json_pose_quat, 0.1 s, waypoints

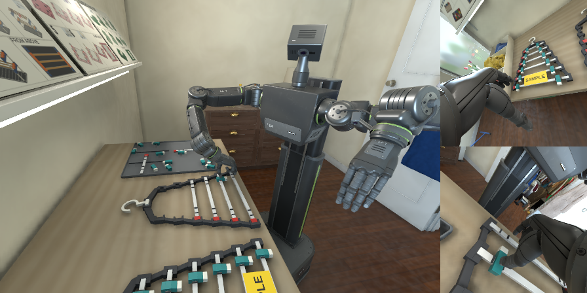R 372 -65 42, -10 5 -99, -90 43 11, 35, tips 12 7 105, 12 73 105, 5 37 62, -9 34 55, -18 33 50. L 436 401 269, 0 0 -100, -100 0 0, 81, tips 13 10 103, 18 -89 104, 3 -90 105, -11 -90 102, -24 -88 86. Base. Camera 874 490 523, -57 -70 -42, -78 62 4
{"right": {"position": [0.372, -0.065, 0.042], "rotation": [0.030, 0.532, -0.845, -0.048], "gripper": 0.035, "thumb": [0.012, 0.007, 0.105], "index": [0.012, 0.073, 0.105], "middle": [0.005, 0.037, 0.062], "ring": [-0.009, 0.034, 0.055], "little": [-0.018, 0.033, 0.050]}, "left": {"position": [0.436, 0.401, 0.269], "rotation": [0.001, 0.707, -0.707, 0.000], "gripper": 0.081, "thumb": [0.013, 0.010, 0.103], "index": [0.018, -0.089, 0.104], "middle": [0.003, -0.090, 0.105], "ring": [-0.011, -0.090, 0.102], "little": [-0.024, -0.088, 0.086]}, "base": [0.000, 0.000, 0.000]}

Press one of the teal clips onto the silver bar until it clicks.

{"right": {"position": [0.372, -0.065, 0.046], "rotation": [0.038, 0.531, -0.844, -0.060], "thumb": [0.013, 0.008, 0.105], "middle": [0.005, 0.037, 0.061], "little": [-0.017, 0.033, 0.050]}, "left": {"position": [0.437, 0.401, 0.269]}}
